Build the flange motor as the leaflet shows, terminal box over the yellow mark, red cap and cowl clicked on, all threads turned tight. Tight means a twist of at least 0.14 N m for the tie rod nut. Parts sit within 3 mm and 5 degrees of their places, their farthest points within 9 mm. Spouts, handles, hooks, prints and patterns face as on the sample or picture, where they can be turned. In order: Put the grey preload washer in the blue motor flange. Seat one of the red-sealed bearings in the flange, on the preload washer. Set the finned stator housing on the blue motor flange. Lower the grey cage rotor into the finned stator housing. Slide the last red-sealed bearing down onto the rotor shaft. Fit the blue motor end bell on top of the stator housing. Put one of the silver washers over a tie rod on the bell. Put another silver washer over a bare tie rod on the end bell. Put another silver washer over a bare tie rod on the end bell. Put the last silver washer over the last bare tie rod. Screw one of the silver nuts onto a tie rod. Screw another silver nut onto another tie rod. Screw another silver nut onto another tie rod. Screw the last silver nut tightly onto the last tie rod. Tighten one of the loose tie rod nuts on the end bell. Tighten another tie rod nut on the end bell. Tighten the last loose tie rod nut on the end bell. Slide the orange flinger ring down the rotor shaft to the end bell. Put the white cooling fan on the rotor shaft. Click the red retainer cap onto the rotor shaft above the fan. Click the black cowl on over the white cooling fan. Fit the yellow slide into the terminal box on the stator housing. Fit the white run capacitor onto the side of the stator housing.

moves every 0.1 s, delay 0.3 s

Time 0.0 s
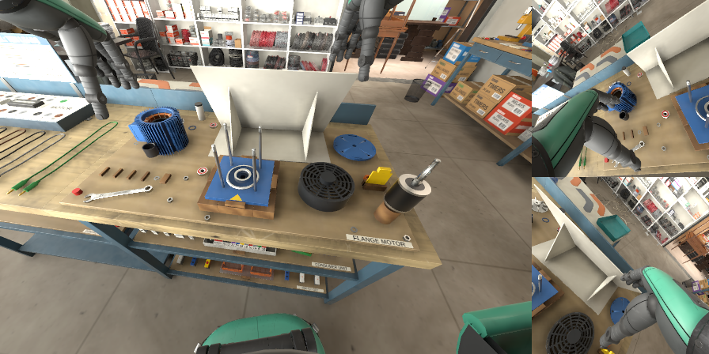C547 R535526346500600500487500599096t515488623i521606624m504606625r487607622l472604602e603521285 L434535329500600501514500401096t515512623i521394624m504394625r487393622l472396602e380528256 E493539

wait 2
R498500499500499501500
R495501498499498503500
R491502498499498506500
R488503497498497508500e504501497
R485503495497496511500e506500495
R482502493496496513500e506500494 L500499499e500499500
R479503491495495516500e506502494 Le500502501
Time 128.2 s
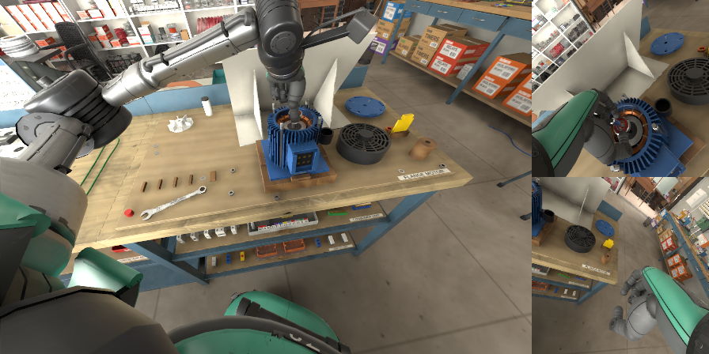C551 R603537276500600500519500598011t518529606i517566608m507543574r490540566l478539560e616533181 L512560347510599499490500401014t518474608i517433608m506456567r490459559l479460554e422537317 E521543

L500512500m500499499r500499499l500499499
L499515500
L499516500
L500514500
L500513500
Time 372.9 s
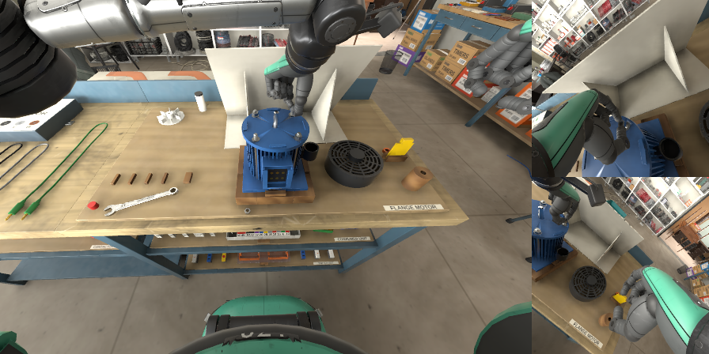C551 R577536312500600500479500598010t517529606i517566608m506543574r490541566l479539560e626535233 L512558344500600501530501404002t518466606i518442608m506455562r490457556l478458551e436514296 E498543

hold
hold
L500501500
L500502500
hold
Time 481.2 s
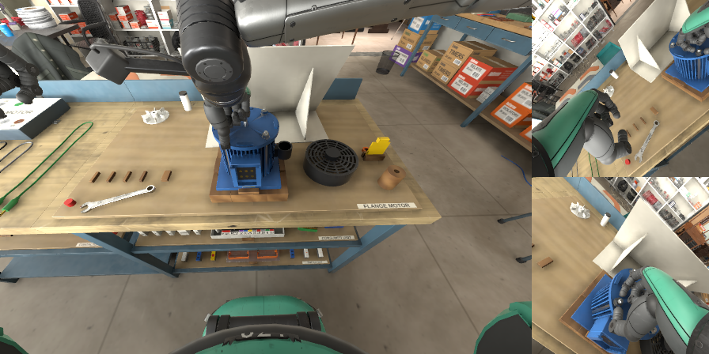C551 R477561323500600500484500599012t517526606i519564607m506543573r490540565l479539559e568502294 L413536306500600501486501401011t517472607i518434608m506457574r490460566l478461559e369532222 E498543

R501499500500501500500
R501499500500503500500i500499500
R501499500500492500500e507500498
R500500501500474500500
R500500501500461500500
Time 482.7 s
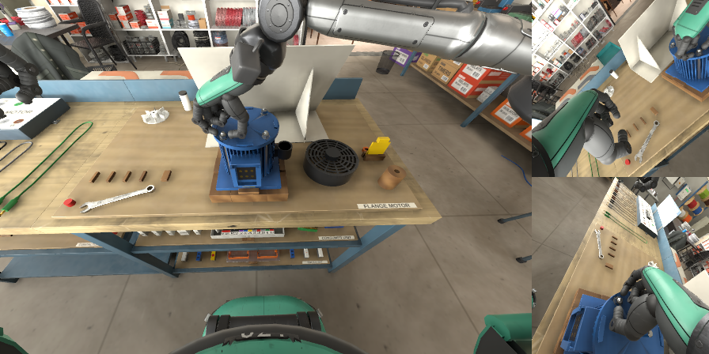C551 R476561323499600500402500519008t517530607i518563608m506543574r490540566l479539560e581520296 L413536306500600501486501401011t517472607i518434608m506457574r490460566l478461559e369532222 E498543

R501500500500499500500t500497500i500495500
R501500500500509499500t500499499i500499499
R501500500500529499500t501506497i501494496m500500499r500500498l500500498
R502500499500543500500t501512494i502489493m500500497r500500497e500469491
R503499498500548501500t502514493i503487492l501500497
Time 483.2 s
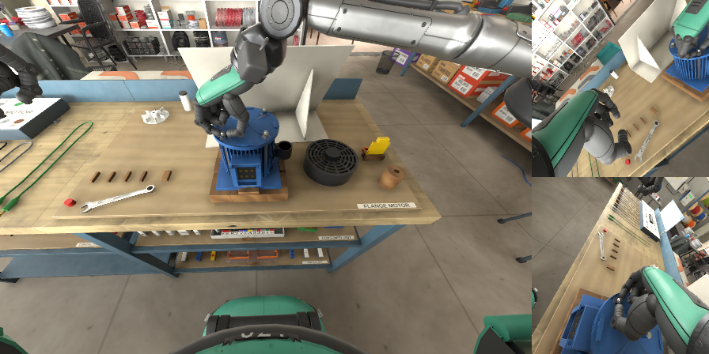C551 R476561324500600500402500518004t517531607i518558609m506543574r490540566l479539560e581520296 L413536306500600501486501401011t517472607i518434608m506457574r490460566l478461559e369532222 E498543

R502499498500548500500m500500497r500500497
R501499498500548500500t502514493i503485491m500500497r500500497l501501497
R501500498500548500500m500500497r500500497e466475500
R501500498500548500500m500500497r500500497l500500498
R500500498500549499500m500500497r500500497l500500498
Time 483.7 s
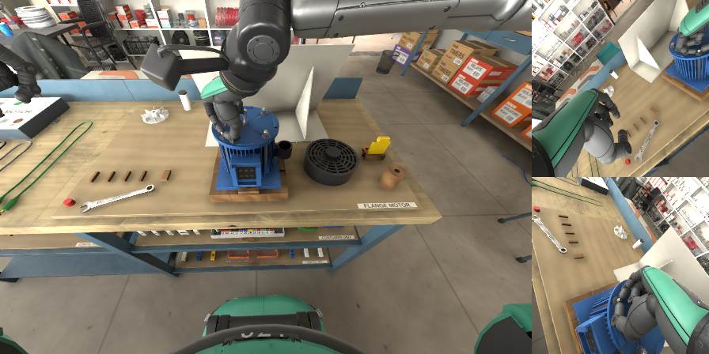C551 R477561323500600499443500582001t517534606i518557608m506544570r490540562l479539556e578507293 L413535306500600501486501401011t517472607i518434608m506457574r490460566l478461559e369532222 E498543

R500500498500549499500i502486491m500500497e453488500
R499500499500537499500t501507497i501493496m500500499r500500499
R499500500500520499500t501500500i499500500m500500502r500500502l500500501
Rt501499500i500501500
R500501500499499500500t502498500i500502500r500500501
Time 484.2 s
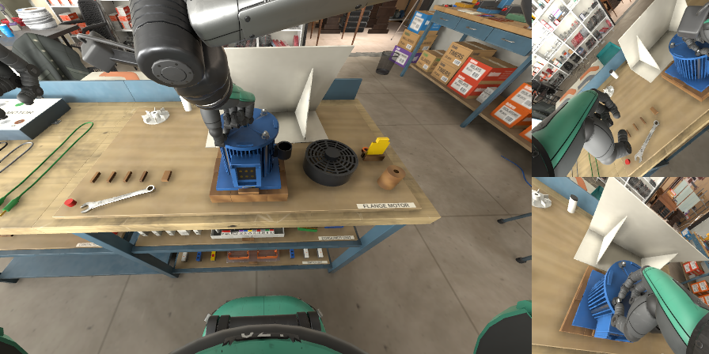C551 R478561323499600501525500597001t517534606i519557608m507544565r491540558l479540553e559498294 L413536306500600501486501401011t517472607i518434608m506457574r490460566l478461559e369532222 E498543

R500501501499484500500t501497500i500503500
R499500502499465500500t501496500i500504500e531504500
R499500502500453500500t500493500i499508500m500500503r500500502l500500502
R500499501501449500500m500500505
R500500500501461500500t500498500m500500505
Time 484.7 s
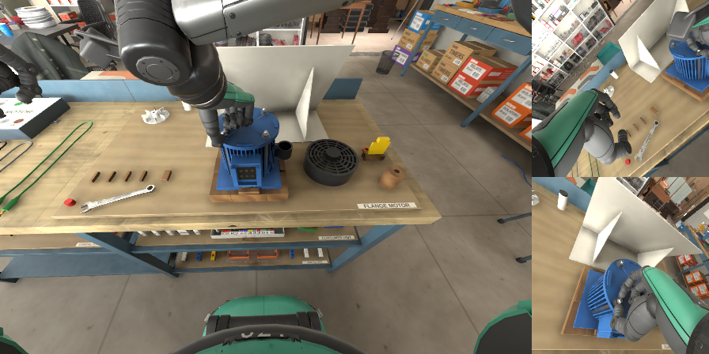C551 R477561323500600500520500598005t517531607i519560608m507544568r491540560l479540554e556498293 L413536306501600501486501401011t517472607i518434608m506457574r490460566l478461559e369532222 E498543

R500499500500481500500t500502500r500500502l500500502
Rt500502500m500500502
R499499500500499501500i499500500r499500502l500500502
Rr499500502l500500502
Ri500499500r500501503l501499502
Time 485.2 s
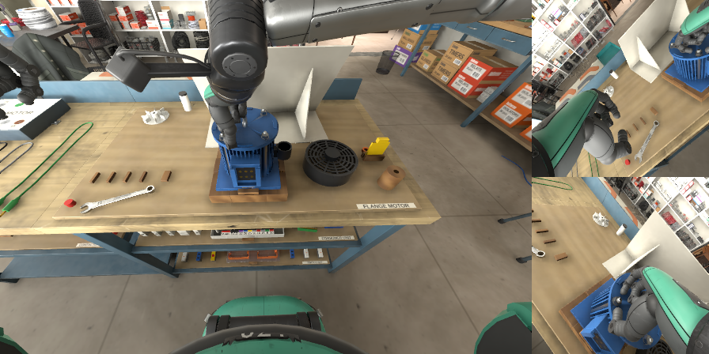C551 R477561323500600500459500591013t517527607i518567608m506543573r491540563l478540557e573504294 L413536306500600501486501401011t517472607i518434608m506457574r490460566l478461559e369532222 E498543

R501500500500502500500t500501499i500497499r500501502
R500500500500504500500t500504499i501495498m500500498r500501499l500500499
R499500500500513500500t500501500i500500499m499500500r499500500l500500501e488491499
R500500499499526500500t500499500i500500501m500500501r500500501l500500501
R500500499500525500500t500503501i500496501r500500501l500500501
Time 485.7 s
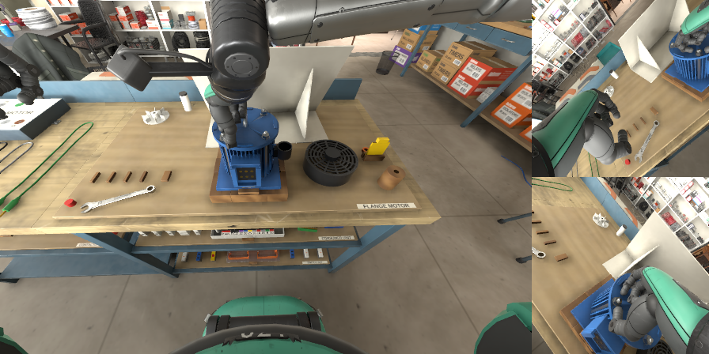C551 R477561323500600500461500592011t517528606i518565608m507543574r490540566l479539559e573504294 L413536306500600501486501401011t517472607i518434608m506457574r490460566l478461559e369532222 E498543

R500500499500511500500t500504500
Rt500504500i501495500
R501499500500501499500t500499500i501495500
Rt500498500i501495500
R500500500500499500500i500495500
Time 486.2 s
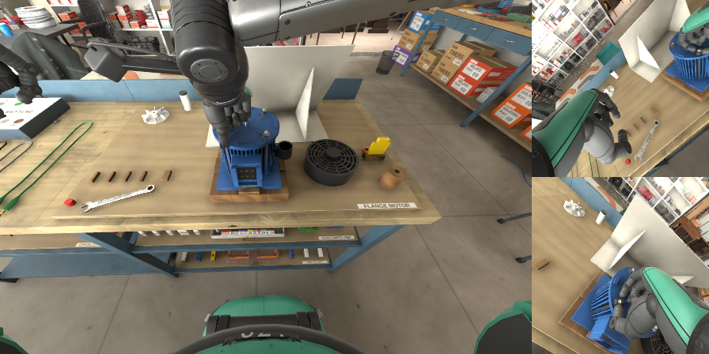C551 R477561323499600500488500599005t518531607i518560608m507543574r490540566l478539560e566500294 L413536306501600501486501401011t517472607i518434608m506457574r490460566l478461559e369532222 E498543

R500500499500505500500t500501499i500499499
R501500498500518500500t501513494i502489492m500500498r500500498l501500498
R500500498500528500500t502522488i504482486m500500497r500500497l501500497e474491499
R500500498500531500500t502519490l501500498
R499500499500525500500t502509496i501490494m500499500r500501500l500500501
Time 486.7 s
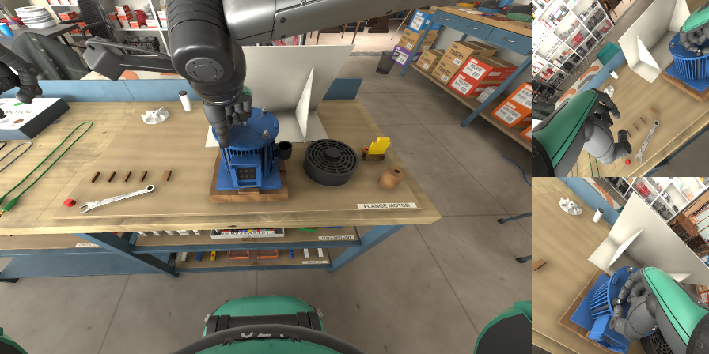C551 R477561323500600500500500600002t518532606i520556608m507543574r490540566l479539559e563500294 L413536306500600501486501401011t517472607i518434608m506457574r490460566l478461559e369532222 E498543

R500501499500514500500t501499500i500499500m500500502r500500502
Rt502497499i500500499
R499501500499498500500t501496500i498502499
R499500501499484499500t501496501i500502499
R500500501500466500500t500496500i499504500e531503499
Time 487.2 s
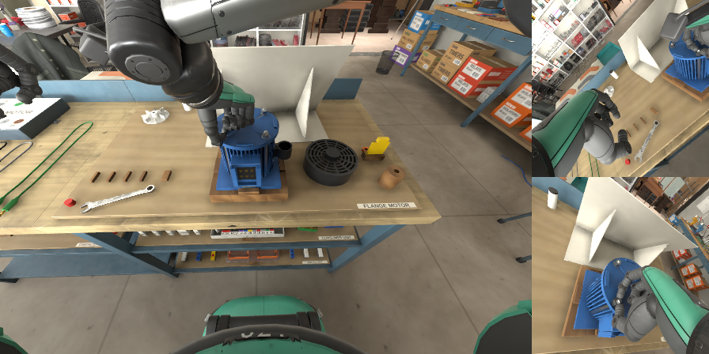C551 R477561323499600501534500594001t516533606i521557609m507543573r490541565l479539559e554498293 L413536306500600501486501401011t517472607i518434608m506457574r490460566l478461559e369532222 E498543

R501499501501453500500t500496500i498509500
R501499501501449501500t500498500
R500499501500462501500t500501500i498505500
R500499501500482501500t500501500i499501500
hold
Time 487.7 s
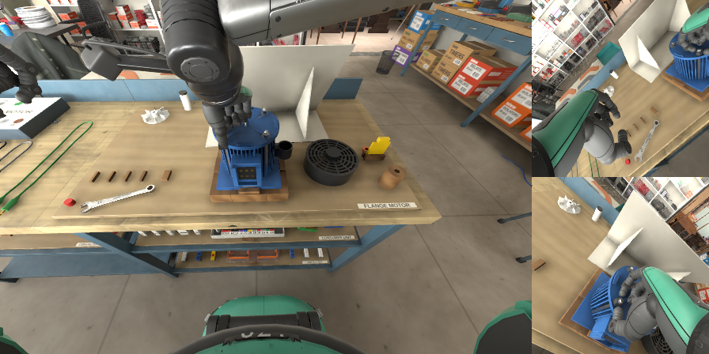C551 R477561323501600500484500599012t517526606i519564608m507543574r490540566l479539559e564500293 L413535306501600501486501401011t517472607i518434608m506457574r490460566l478461559e369532222 E498543

R499500500500499500500l500500501
hold
hold
hold
R500497500t500502500i500498500e500495498
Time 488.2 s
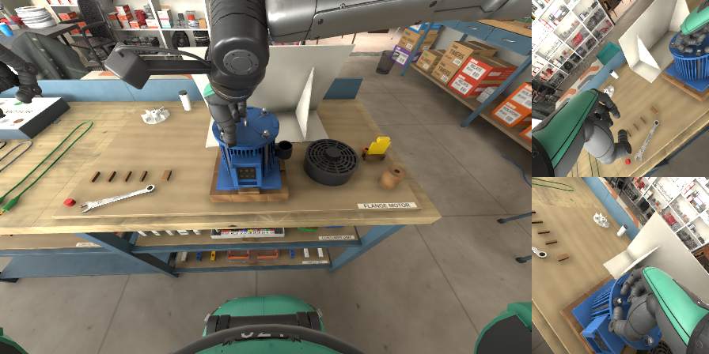C551 R477561323500600500459500591012t517527606i518567608m507543574r490540566l479539560e573504294 L413535306501600501486501401011t517472607i518434608m506457574r490460566l478461559e369532222 E498543

R500492500t500505499i500495499m500500498r500500498l500500498
R500485500t501508497i501492497m500500497r500500497l501500497
R500482500t500499500i500501500m500500501r500500501l501500500
R500484500l500500502
R500489500l500500502
